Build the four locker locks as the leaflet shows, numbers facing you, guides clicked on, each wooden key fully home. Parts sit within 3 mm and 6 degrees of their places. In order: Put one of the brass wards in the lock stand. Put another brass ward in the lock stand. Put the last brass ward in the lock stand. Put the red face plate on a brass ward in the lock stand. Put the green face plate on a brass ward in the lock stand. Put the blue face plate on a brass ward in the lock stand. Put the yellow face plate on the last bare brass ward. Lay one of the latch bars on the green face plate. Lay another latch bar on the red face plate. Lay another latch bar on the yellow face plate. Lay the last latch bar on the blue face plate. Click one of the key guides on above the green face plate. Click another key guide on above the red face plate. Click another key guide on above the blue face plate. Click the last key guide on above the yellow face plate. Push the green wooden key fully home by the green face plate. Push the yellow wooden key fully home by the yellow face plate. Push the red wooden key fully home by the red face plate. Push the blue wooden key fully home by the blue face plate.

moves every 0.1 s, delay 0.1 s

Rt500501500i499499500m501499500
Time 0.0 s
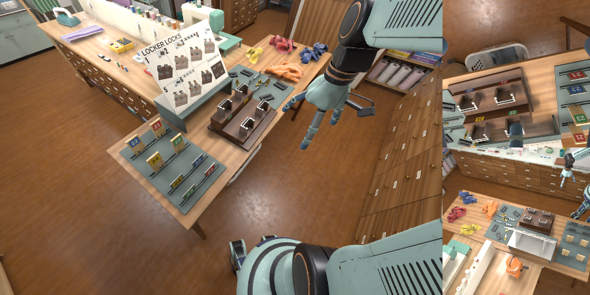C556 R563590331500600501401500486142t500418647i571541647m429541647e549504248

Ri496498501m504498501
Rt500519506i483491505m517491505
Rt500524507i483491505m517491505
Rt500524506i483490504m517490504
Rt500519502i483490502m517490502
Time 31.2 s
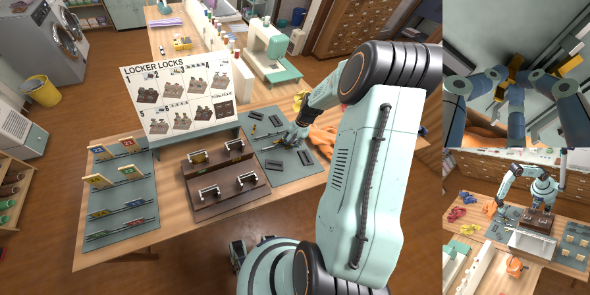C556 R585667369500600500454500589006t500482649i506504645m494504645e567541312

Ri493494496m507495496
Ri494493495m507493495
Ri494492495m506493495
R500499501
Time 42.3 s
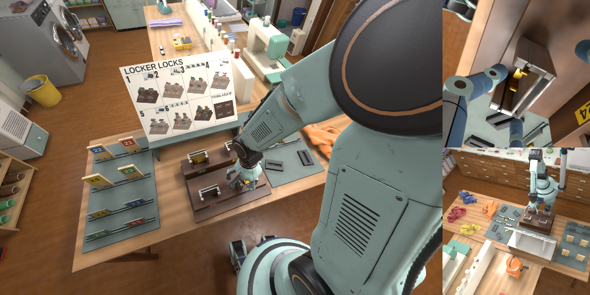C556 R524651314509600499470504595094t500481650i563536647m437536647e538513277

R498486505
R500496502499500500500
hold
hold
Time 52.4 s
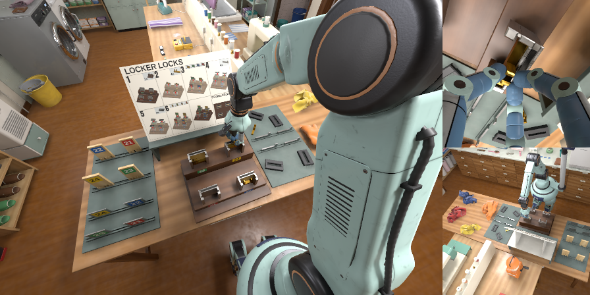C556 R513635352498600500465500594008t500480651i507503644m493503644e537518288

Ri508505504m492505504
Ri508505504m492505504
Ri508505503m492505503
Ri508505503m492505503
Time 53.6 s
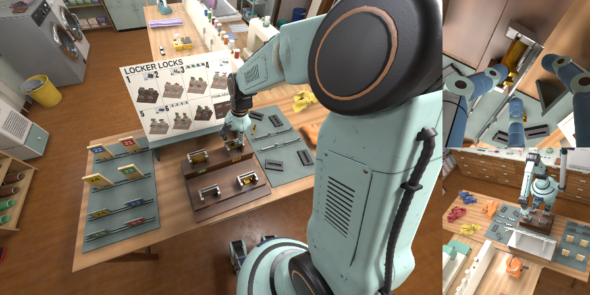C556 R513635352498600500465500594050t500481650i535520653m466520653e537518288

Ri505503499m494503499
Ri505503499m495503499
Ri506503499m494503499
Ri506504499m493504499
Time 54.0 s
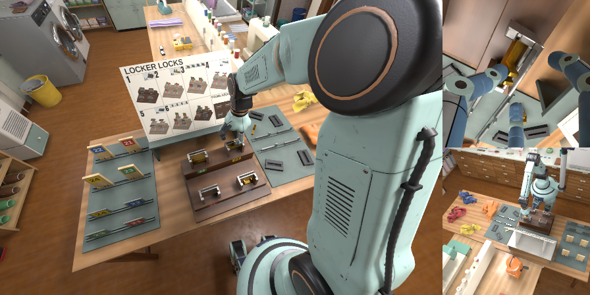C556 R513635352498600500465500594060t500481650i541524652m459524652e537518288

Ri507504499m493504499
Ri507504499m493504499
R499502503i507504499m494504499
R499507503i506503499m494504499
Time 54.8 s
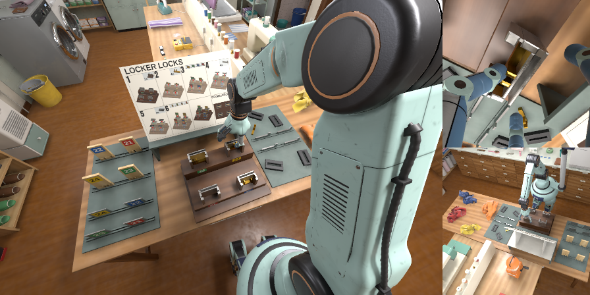C556 R513639351498600499465500594083t500480651i555532649m444532649e537520290

R499514503i506504498m494504498
R499513502i505503498
R500510499
R502505493
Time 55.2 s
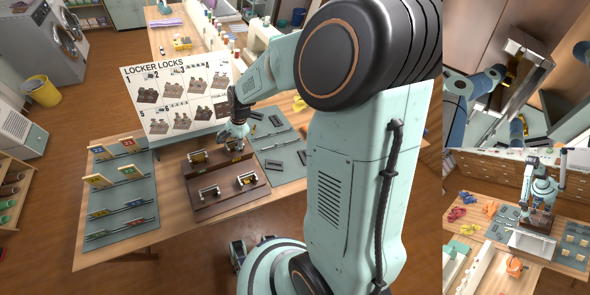C556 R513645351498600499465500594092t500481650i562536647m438536647e536522293

R503498488
R501486491
R500474497t500503499
R499471503
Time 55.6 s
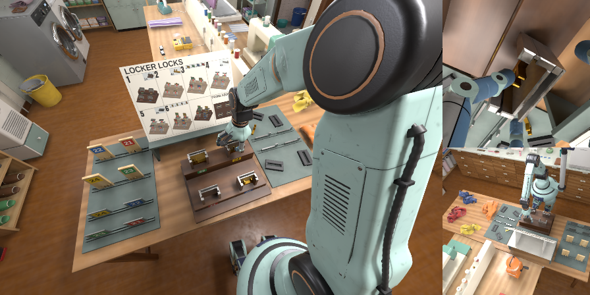C556 R514642347498600500465499594087t500490647i562536647m438536647e537519289

R497473506
R497484505
R499495502
hold
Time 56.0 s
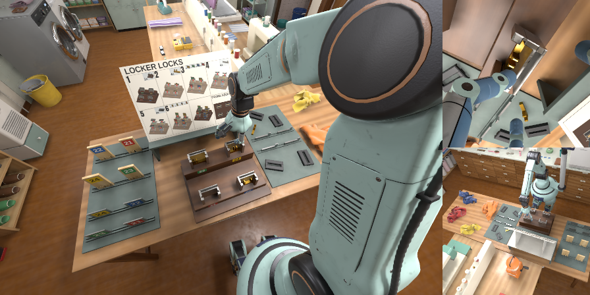C556 R513632349498600500465499594086t500491647i562536647m438536647e538516284

hold
Rt500496499i491495502m509495502
hold
Rt500496499i491495502m509495502
Rt500496499i491495501m509495501
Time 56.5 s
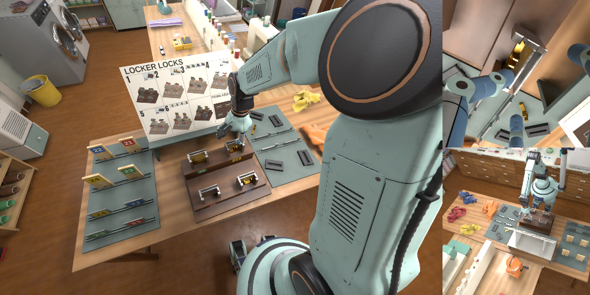C556 R513632349498600500465499594077t500488646i555532648m445532649e538516284

Rt500495499i491495501m509495501
Rt500494500i491495500m509495500
Rt500492501i491495500m509495500
Rt500491502i492495500m509495500
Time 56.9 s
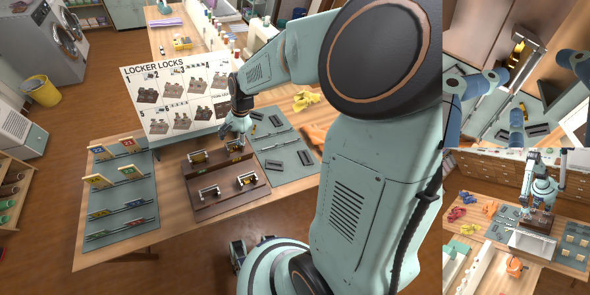C556 R513632349498600500465499594066t500482645i545526649m455526649e538516284

Rt500493501i493496500m508495500
Ri494496501m507495500
Ri494496500m507496500
Ri494496500m506496500
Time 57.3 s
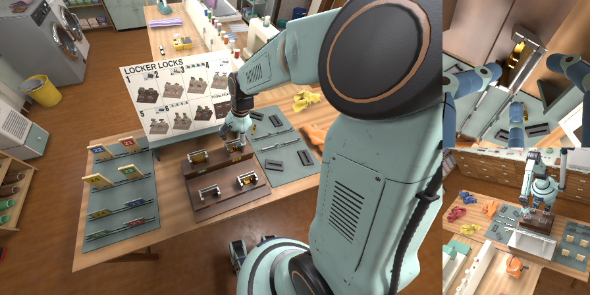C556 R513632349498600500465499594058t500474646i537521649m464521649e538516284

R501500502500502500500i488493499m512493499
R507498510500512500500i489494499m512493499
R513496518499524500500i489494499m511493498
R517496524499531500500i489494498m511494498
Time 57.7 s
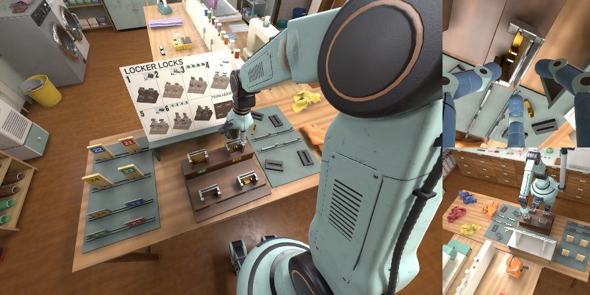C556 R516632353498600500483500599038t500474646i524514649m478513649e539517287

R519497527500535499500i489494498m509495498
R519499526500535499500
R518501527500535499500
R519504527500535499500
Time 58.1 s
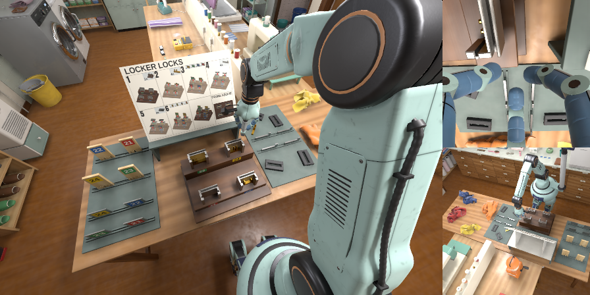C556 R523631363498600500530501596024t500474646i514509647m486508647e541520291

R519506527500535499500
R519509526500535500500
R518512526501535500500
R518516525501535499500
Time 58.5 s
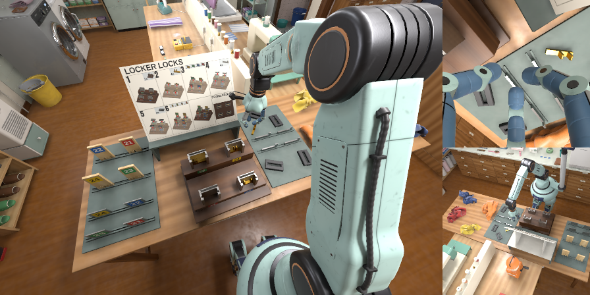C556 R532634375499600500575501566023t500474646i513508647m486508647e543526300

R517520524500535499500
R517524523500535499500
R516528523500535499500
R515531521500534499500
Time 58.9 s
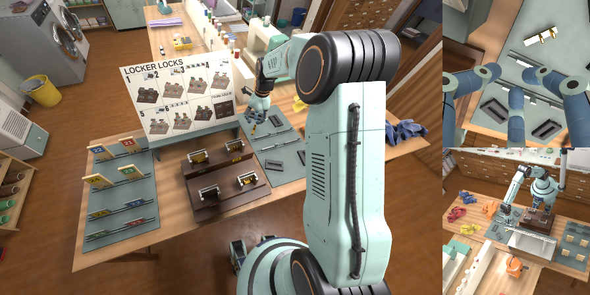C556 R539644386500600500598500519022t500474646i513508647m486508647e545536310

R514533519500534499500
R511530516501530500500
R508525512501523500500
R504514506501512499500
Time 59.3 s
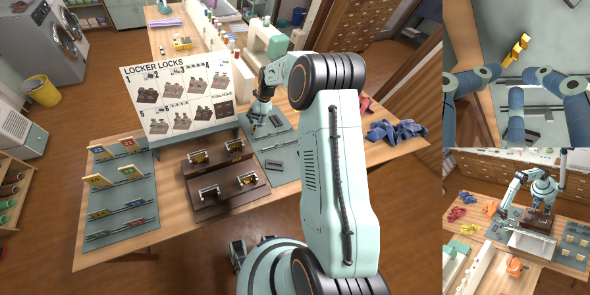C556 R545658394500600499595500468022t500474646i513508647m486508647e548550320

hold
hold
hold
R500507499
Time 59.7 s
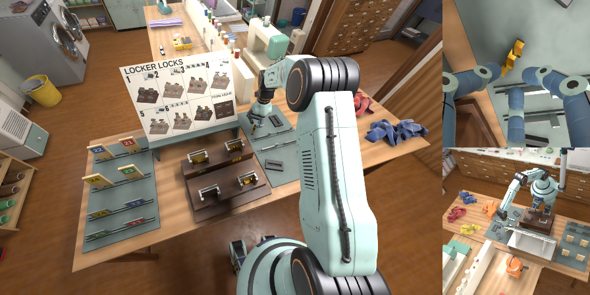C556 R545659395500600500594500465022t500474646i513508647m486508647e548551321

R499515499
R498519499
R498516500
R499509500
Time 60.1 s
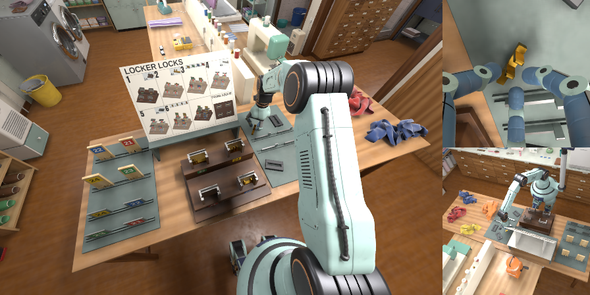C556 R545666395500600500594500465022t500474646i513508647m486508647e548554322

hold
hold
hold
Rt500505501i496497499m504498499
hold
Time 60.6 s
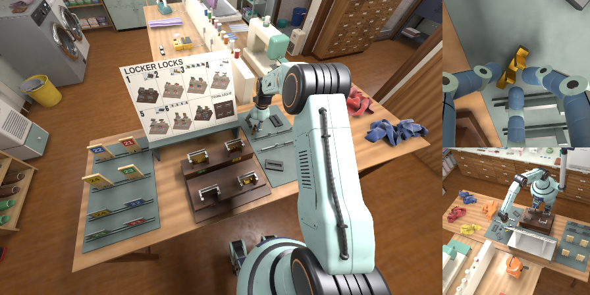C556 R545667395500600500594500465022t500474646i513508647m486508647e548555323

Rt500505501i496497499m504498499
Rt500505501i495497499m504497499
Rt500505501i495497499m504497499
Rt500507500i495497499m505497499
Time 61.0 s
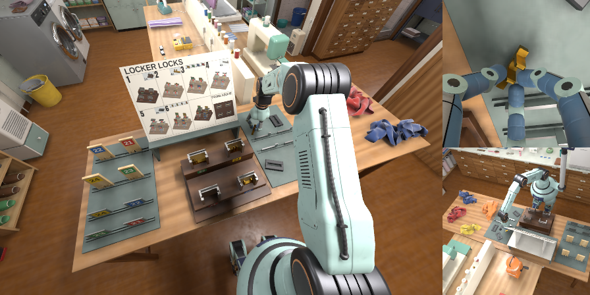C556 R545667395500600500594500465009t500481648i508504645m491505645e548555323

Rt500508499i495497498m505497499
Rt500509498i493497497
Rt500510497i492496496m506497498
Ri493495495m507495495
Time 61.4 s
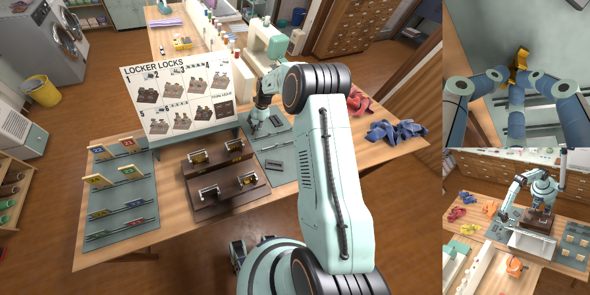C556 R545667395500600500594500465006t500484649i506505646m493505646e548555323

Ri493493495
Ri494492495m507494495
R499499499
R499490498500499500500
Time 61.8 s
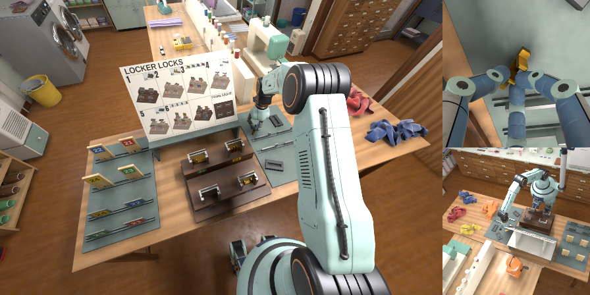C556 R545667395500600500594500465005t500484650i506504646m493505646e548555323

R497480496499496500500
R493468489499489500500
R488460482499483500500
R485456476499479499500
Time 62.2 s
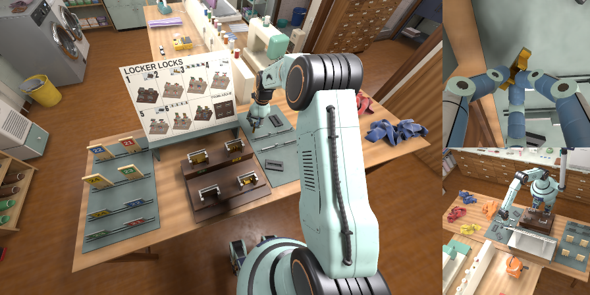C556 R542656391500600499597499477005t500484650i506504646m494504646e547549319

R483457473498477499500
R480458469498475499500
R478462465498473499500
R476466462497472499500
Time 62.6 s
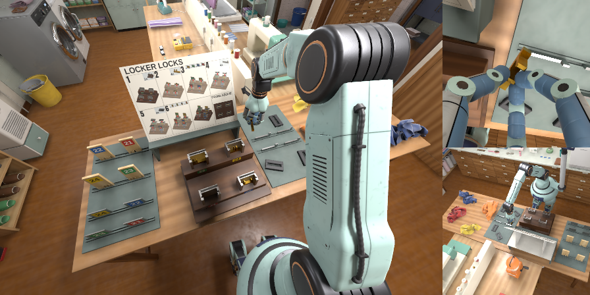C556 R534638378503600499599497513005t500484650i506504645m494504646e543533307

R474472460497472499500
R473478457497471499500
R472483455497471499500
R471489455497470499500
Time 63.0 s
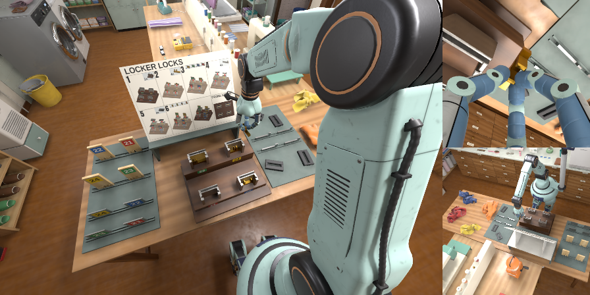C556 R523627360506600498585496553005t500484650i506504645m494504646e540520292

R470494454498469499500
R470499454498470499500
R471504454497470499500
R471508454497470499500
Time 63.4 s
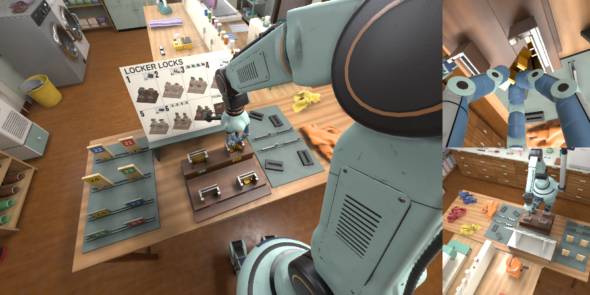C556 R510625340509600499552496585005t500483650i506503645m494504646e538513278

R471511453497470499500
R472514455497470499500
R472517455497470499500
R473519457498472499500
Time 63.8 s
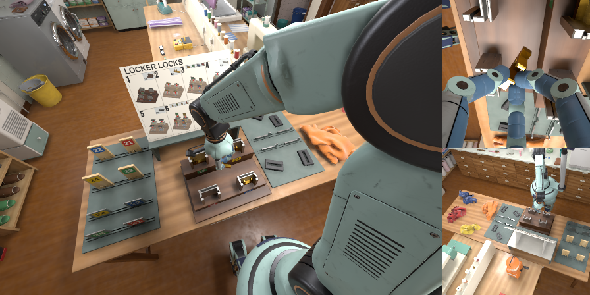C556 R498630320512599501508498600005t500483650i506503645m494504646e535511271

R474521459498473499500
R479519468498478500500
R485515476498483500500
R492508487498491500500
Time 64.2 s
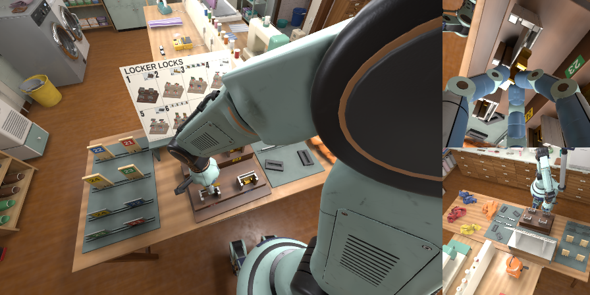C556 R487640302514599504468501595005t500483650i506503645m494504646e527512269

hold
hold
hold
R500502499503499500500
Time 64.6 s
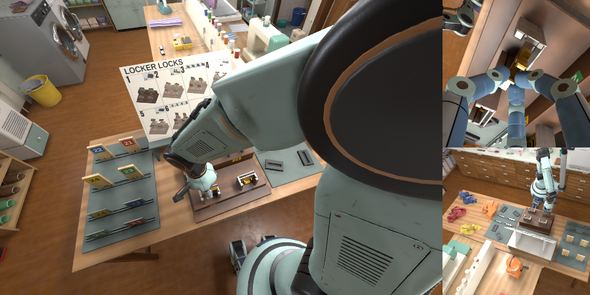C556 R487640301513599503466502594005t500483650i506503645m494504646e526512269

R500505497506498500500
R499507497504498500500
R499507499
R499506500
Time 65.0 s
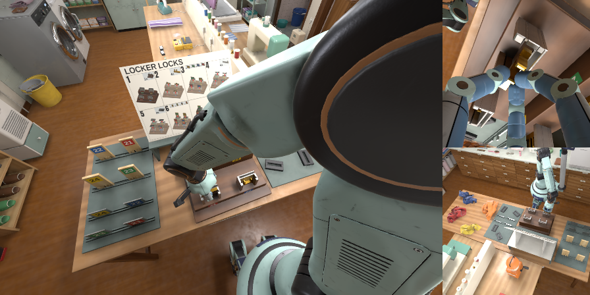C556 R486642301513599509464497593005t500483650i506503645m494504646e525512269

R498503499500500501500
R500503500498499507500
R504505501496498511500
R505508502496498510500
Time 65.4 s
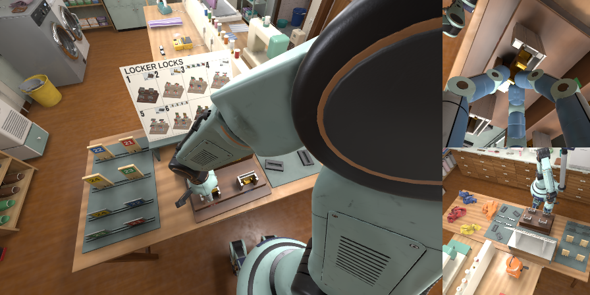C556 R486644301507600506463496593005t500483650i506503645m494504646e526512269

R502509503498499507500
R499506506499500503500
R497502509
hold
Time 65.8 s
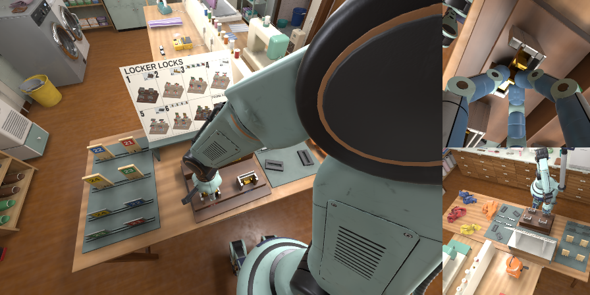C556 R487648303499600503462497593005t500482650i506503645m494504645e527513272

R498500504i497499498m503498498
R499500503i495500497m504497498
Ri493500497m505496497
Rt500499500i503503500m496502500
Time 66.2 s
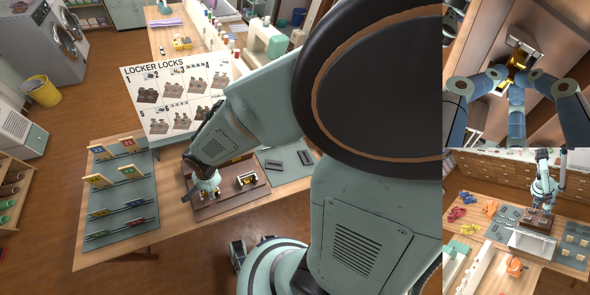C556 R486647303499600503462497593006t500482650i506503645m494504646e527513272

Rt500499500i504502500
Rt500501500
Ri509504504m492505504
Ri509504504m492505504
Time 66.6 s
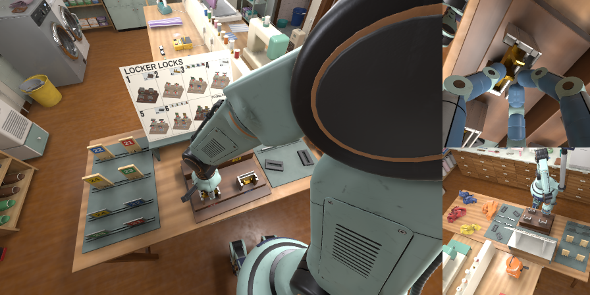C556 R486647303499600503462497593013t500479651i510505645m491506645e527513272

Rt500503499i509504503m492505503
Ri509504503m492505503
Ri509505503m491505503
Ri509505502m491505502
